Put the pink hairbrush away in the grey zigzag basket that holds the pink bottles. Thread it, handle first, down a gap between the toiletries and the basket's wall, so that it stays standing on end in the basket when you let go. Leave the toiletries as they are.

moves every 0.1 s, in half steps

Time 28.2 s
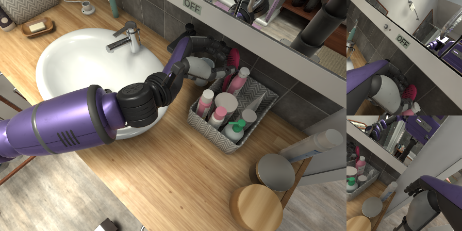C563 R600595257500600500565500576168t526482716i537682718m507683719r478684713l451681680e585552110 L546616360593530519522493403040t526451718i542384720m511386719r482425598l461427589e370600268

L515502515488492508500t504472492i497518495m500514494r500499499e577494473
L512504512490494508500e588516441
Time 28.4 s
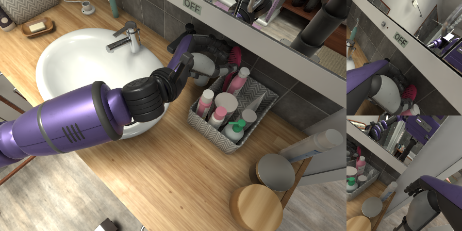C563 R600595257500600500566500576168t526482716i537682718m507683719r478684713l451681680e585552110 L548616361593533520524490403040t526451718i542384720m511386719r482425598l461427589e375600266

L508510508492494506500e582512443
L504510506494492504500e570500461
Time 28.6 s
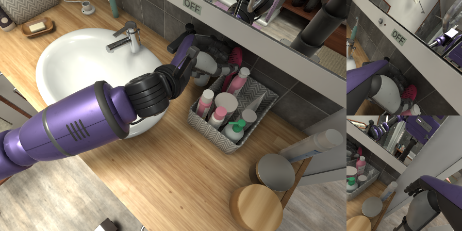C563 R600595257500600500565500576168t526482716i537682718m507683719r478684713l451681680e585552110 L549618362591536519525487404040t526451718i542384720m512386719r483425598l461427588e381603260

L502504506496492502500e559492474
L500502504
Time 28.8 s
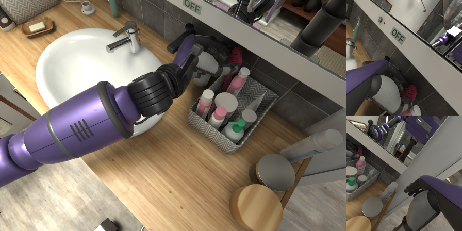C563 R600595257500600500565500576168t526482716i537682718m507683719r478684713l451681680e585552110 L549619363590538520527485405040t527451718i542384720m512386719r483425598l461427588e384603257

L500498500500496500500
hold
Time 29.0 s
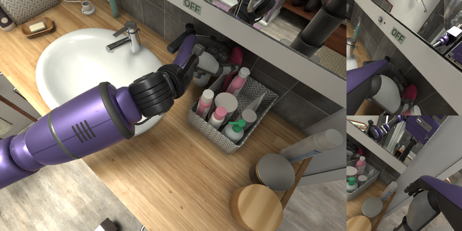C563 R600595257500600500565500576168t526482716i537682718m507683719r478684713l451681680e585552110 L549619364590538521528485405040t527451718i542384720m512386719r483425598l461427588e385603257

hold
hold
